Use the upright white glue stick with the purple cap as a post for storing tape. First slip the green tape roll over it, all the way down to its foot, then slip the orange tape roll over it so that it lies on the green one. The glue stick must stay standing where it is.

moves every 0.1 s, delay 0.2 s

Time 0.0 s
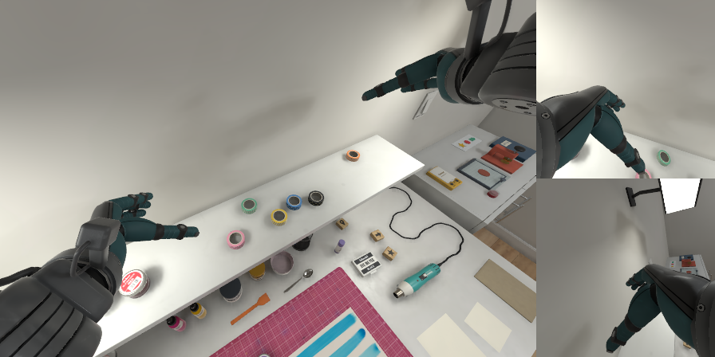C548 R554540345449560561576498565096t515488623i521606624m504606625r487607622e637534257 L457573295541568561584499445096t515512623i521394624m504394625r487393622e389580207

hold
R500497500 L500497500
R500491500e500491500 L500491500e500491500
R500482500e500482500 L500482500e500482500
R500474500e500476500 L500474500e500475501
R500473500e499476500 L500473500e501475502
R500475500e499477500 L500475500e500477501
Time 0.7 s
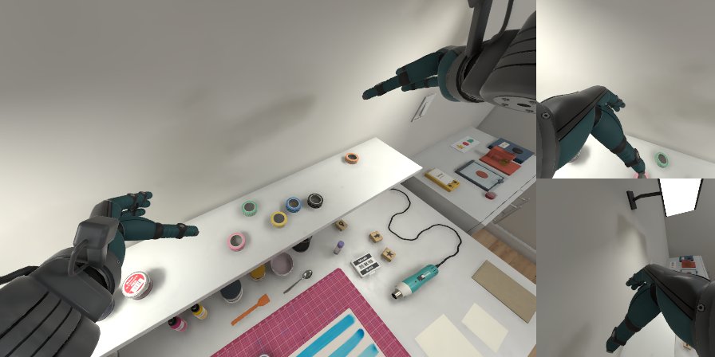C548 R554539345449560561576498565096t515488623i521606624m504606625r487607622e636534257 L457572295541568561584499445096t515512623i521394624m504394625r487393622e389579207

R500479500e500478500 L500479500e500479500
R500480500e500478500 L500480500e500479499
R500482500e501479500 L500482500e500480498
R500489500e501486501 L500489500e499486498
L500497500
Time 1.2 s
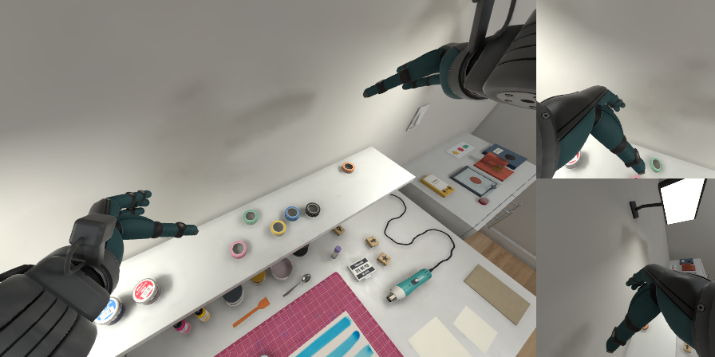C548 R554539345449560561576498565096t515488623i521606624m504606625r487607622e636534256 L457572295541567561584499445096t515512623i521394624m504394625r487393622e389579207

hold
hold
hold
hold
B500499500
B500492500
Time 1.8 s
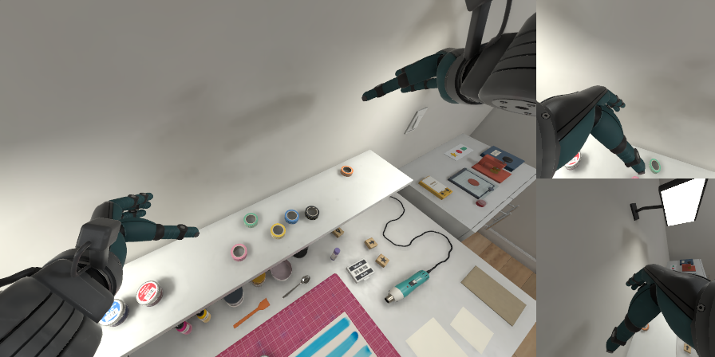C548 R554540345449560561576498565096t515488623i521606624m504606625r487607622e637534257 L457573295541568561584499445096t515512623i521394624m504394625r487393622e389580207

B500480500
B500466501
B500454501
B500444501
B500437501
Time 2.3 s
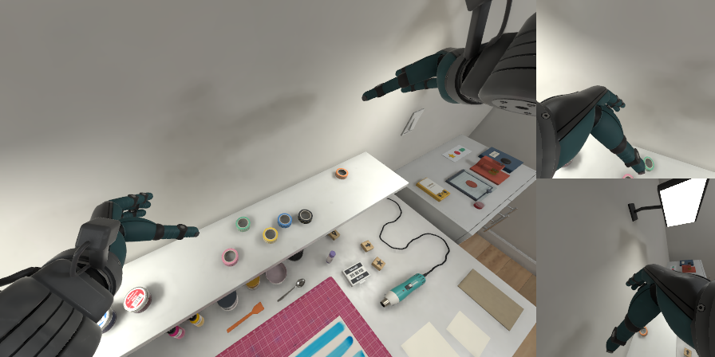C548 R554541345449560561576498565096t515488623i521606624m504606625r487607622e637534257 L457573295541568561584499445096t515512623i521394624m504394625r487393622e389580207

B500432501
B500431501
B500432501
B499436501
B499442501
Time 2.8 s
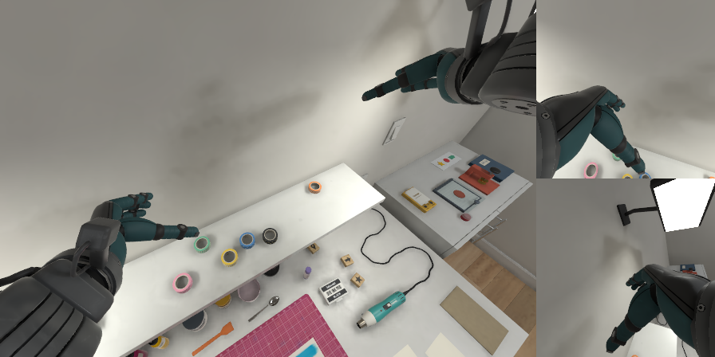C548 R554540345449560561576498565096t515488623i521606624m504606625r487607622e637534257 L457573295541567561584499445096t515512623i521394624m504394625r487393622e389580207

B500451501
B500462501
B500474500
B500488500
hold
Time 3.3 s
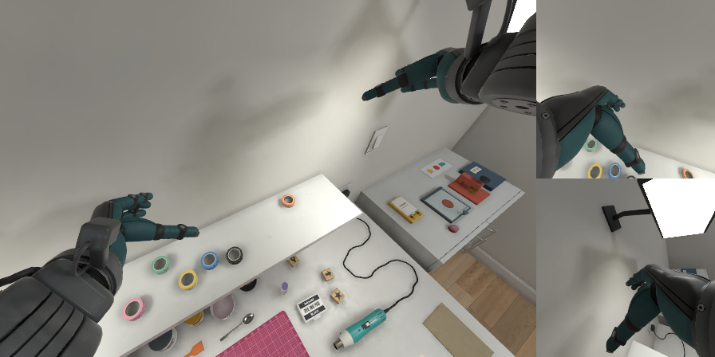C548 R554540345449560561576498565096t515488623i521606624m504606625r487607622e636534257 L457573295541568561584499445096t515512623i521394624m504394625r487393622e389580207

hold
hold
hold
hold
L496507499500504503500t500497501i500503501m500504500r500504500
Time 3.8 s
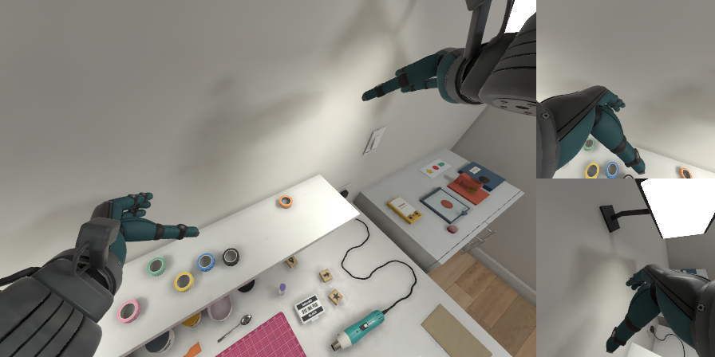C548 R554540345449560561576498565096t515488623i521606624m504606625r487607622e637534257 L457573295541568561584499445096t515512623i521394624m504394625r487393622e389580207

L492513499499508507500t500489501i500512501m500512500r500512500
L488518498498512510500t500488501m500512500r500512500
L488519499498514512500t500488500i500511500m500512500r500512500
L488519498498515513500t500489500i500511500m500512500r500512500
L489517498498515514500t500496500i500501500m500503500r500506500
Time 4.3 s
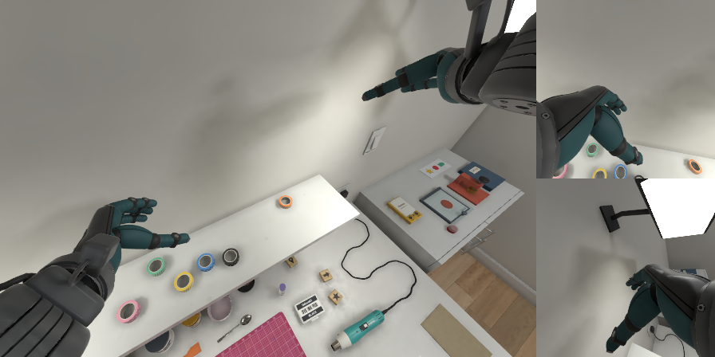C548 R554540345449560561576498565096t515488623i521606624m504606625r487607622e637534257 L453579294541574554574507433077t515499624i521407625m504407625r488407622e385582199

L490515498498515513500t500484500i500508500m500504500r500506500
L491514498498516513500t500496500i500504500m500505500r500504500
L492514498498516513500t500497500i500504500m500505500
L492514498498516513500t500490499i500506500m500504500
L492513498498515513500t502471494i500516498m500508499e496495487
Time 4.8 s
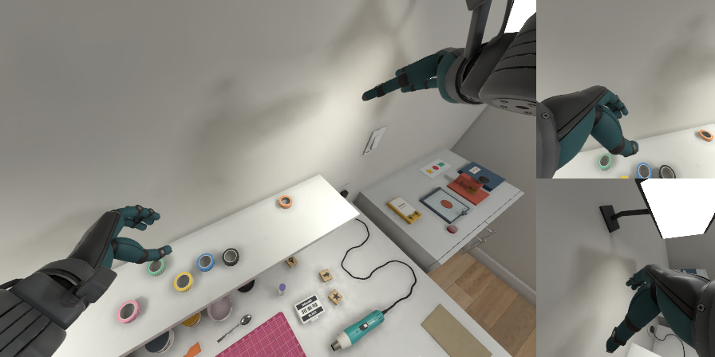C548 R554540345449560561576498565096t515488623i521606624m504606625r487607622e637534257 L448587293536583542553519417056t515487625i521417626m504416625r488416622e383582191

L491513498498515513500t500503500i500500499m500501500
L492512498498515514500i500494500m500498500
L493513499498516514500
L493513499498516513500
L492513499498515513500
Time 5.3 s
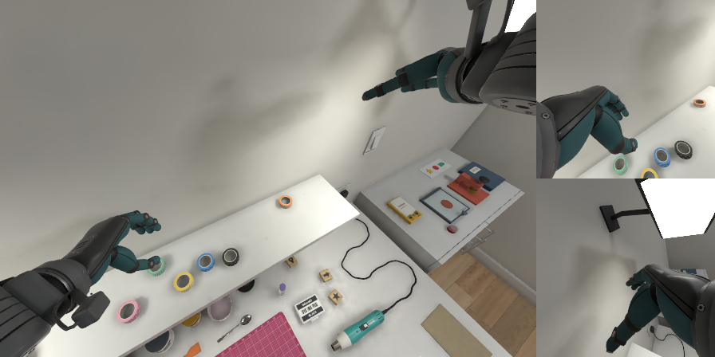C548 R554540345449560561576498565096t515488623i521606624m504606625r487607622e637534257 L444594291523593529520525405053t515487625i521418625m504418625r488417622e381580185

L493512499498515513500
L493513499498515513500
L492514499498516513500
L492514500498516514500
L492514501498515514500
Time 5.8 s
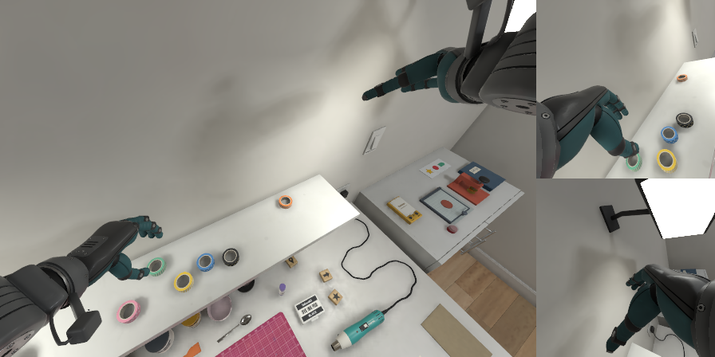C548 R554540345449560561576498565096t515488623i521606624m504606625r487607622e637534257 L439601291509597522488523403056t515489625i521418625m504418625r488417622e381580183

L492514501498515513500
L491515501498516513500
L491516502498516513500e500496503
L491518503498515514500
L490519503498515513500
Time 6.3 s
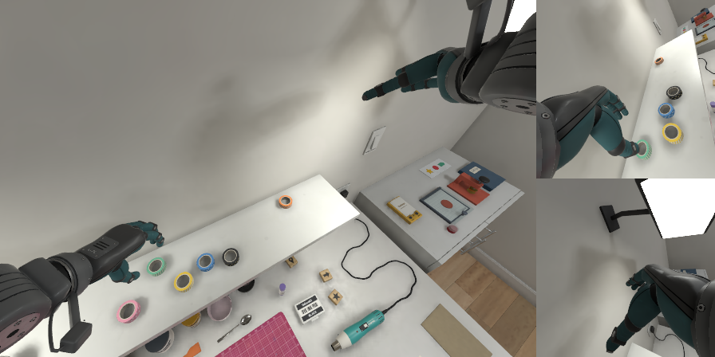C548 R554540345449560561576498565096t515488623i521606624m504606625r487607622e637534257 L434609291491598518458513410056t515489625i521418625m504418625r488417622e381579184

L489522504498515513500
L488524505499513511500
L491521505499508507500
L494516503
L497509502500501501500
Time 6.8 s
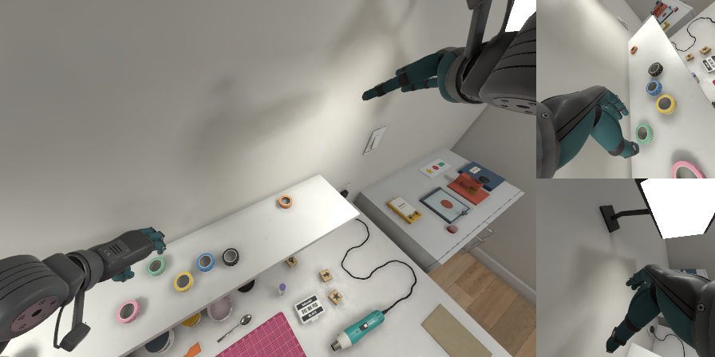C548 R554540345449560561576498565096t515488623i521606624m504606625r487607622e637534257 L428620293476595519438500422056t515489625i521418625m504418625r488417622e382581186

L498506501
L500503500
L500502500
hold
hold
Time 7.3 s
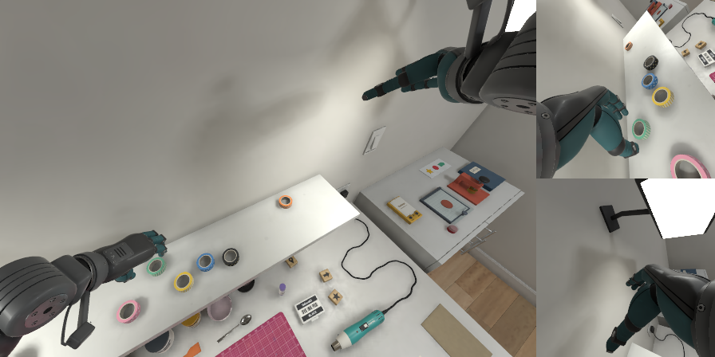C548 R554540345449560561576498565096t515488623i521606624m504606625r487607622e637534257 L428623294476595520437500422056t515489625i521418625m504418625r488417622e382582186

hold
L500506504
L500513508
L500518509500499500500
L500519506
L500517503
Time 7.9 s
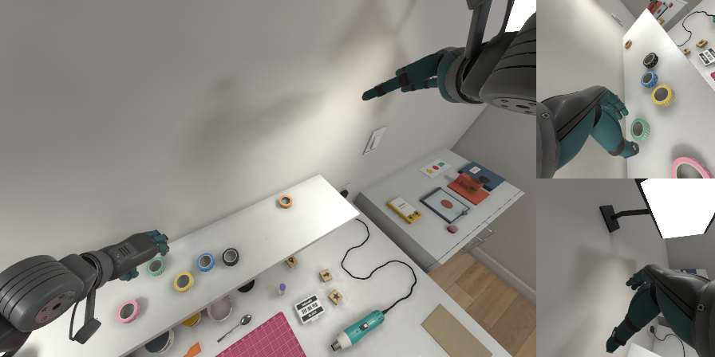C548 R554540345449560561576498565096t515488623i521606624m504606625r487607622e637534257 L428626296476595520437500422056t515489625i521418625m504418625r488417622e382583188

L501515501
L500510500
L500505500
hold
hold
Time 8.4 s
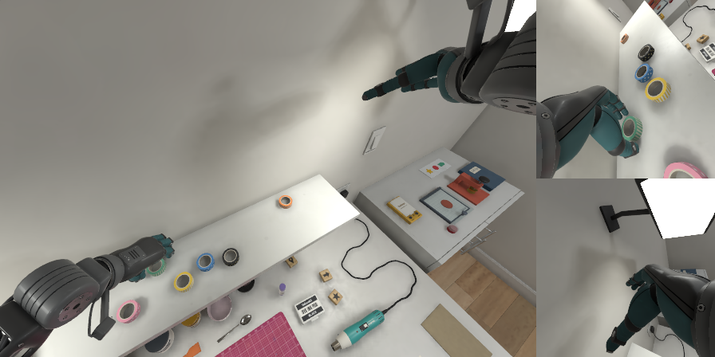C548 R554540345449560561576498565096t515488623i521606624m504606625r487607622e637534257 L428633297475595520438500422056t515489625i521418625m504418625r488417622e383586189

Lt500493500i500506500m500506500r500506500
Lt500487500i500512500m500512500r500512500
Li500512500m500512500r500512500
Lt500497500i500501500m500501500r500505500
Lt501494498i500502499m500498499r500502500
Lt501489497i500505498m500499499
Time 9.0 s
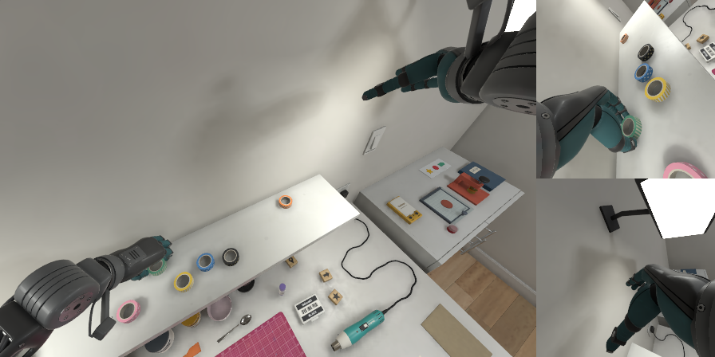C548 R554540345449560561576498565096t515488623i521606624m504606625r487607622e637534257 L428633297475595520438500422037t515480625i521426626m504429625r488429622e383587189

Lt501490498
L500494500i499509499m500502500r500502500
L502487499m500503500
L508480495
L516479489t501490499i500509499
